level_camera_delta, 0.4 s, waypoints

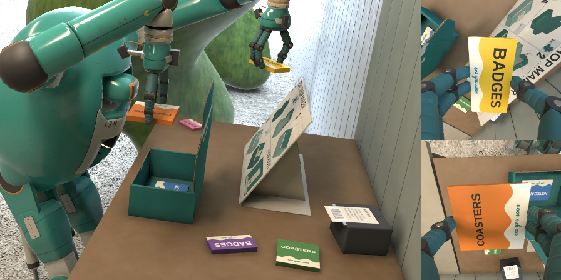R -80 411 1179, 1 100 1, 8 -1 100, 92, tips 0 -56 146, 12 54 147, -12 54 147. L 201 370 1540, 0 100 0, 84 0 54, 50, tips 0 33 145, 12 -33 146, -12 -33 146. Base. Camera 728, 4 37 93, 99 -10 0

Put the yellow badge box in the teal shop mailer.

R498498499500501501485t500514500i500489501m500489501 L498498499499500500485t500487497i500510498m500510498 B459455527
